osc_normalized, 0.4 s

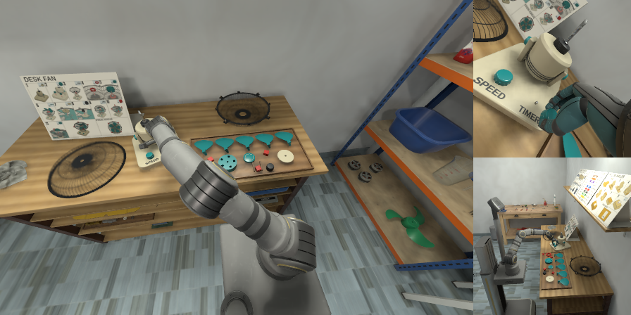R 518 366 80, -1 -1 -100, 98 21 -1, 21, tips 13 22 104, 17 53 105, 3 58 105. Base. Head -9 53. Camera 13 149 607, 60 -9 -79, -15 -99 0

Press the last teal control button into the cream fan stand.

[0.088, 0.093, 0.006, 0.009, -0.007, 0.042, 0.86, 0.000, 0.000, 0.000, 0.000, 0.000, 0.000, 0.000, 0.000, 0.000, 0.000, 0.000, 0.000, 0.000, 0.000]
